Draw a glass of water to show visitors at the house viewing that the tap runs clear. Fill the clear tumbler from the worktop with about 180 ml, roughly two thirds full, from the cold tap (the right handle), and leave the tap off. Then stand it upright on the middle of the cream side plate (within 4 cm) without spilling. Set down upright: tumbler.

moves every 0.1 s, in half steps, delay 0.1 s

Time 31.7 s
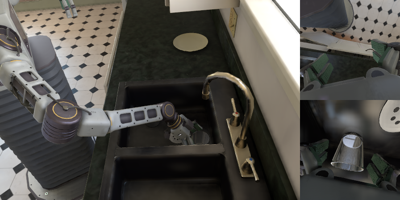C544 R529726413560579488518500598112e417635373 L385628552500600499456501590112e325591631

R460406497501502499460
R466412492510512496460
R475424489517522491472
R480430483520526489500
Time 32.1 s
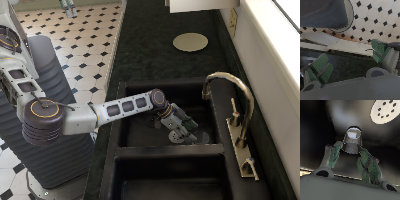C544 R520705411563577488527493596048e410621362 L385628552500600499456501590112e325592631

R482430479521528490500
R486432475521528490500
R491436472521528490500
R496444470520528491500
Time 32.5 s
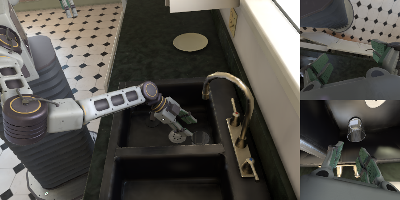C544 R518693407566574487543477587048e405614358 L385628552500600499456501590112e325592631

R500446466518528490500
R506450463520526489500
R510452456520526489500
R517454446520528489500
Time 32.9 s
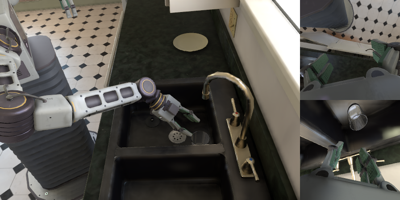C544 R518682398569571484557460572048e400607355 L385628552500600499456501590112e325592631

R525454438520528489500
R535458431518528490500
R541466428520528491500
R549474422521526490500
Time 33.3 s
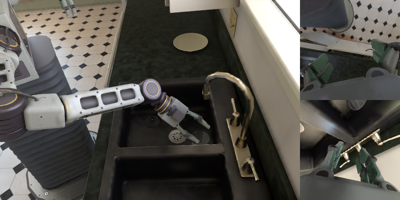C544 R525673384570568479567446551048e398604354 L385628552500600499456501590112e325592631

R554480418520526489500
R556482415518528487500
R556484418520528489500
R558492425520528489500
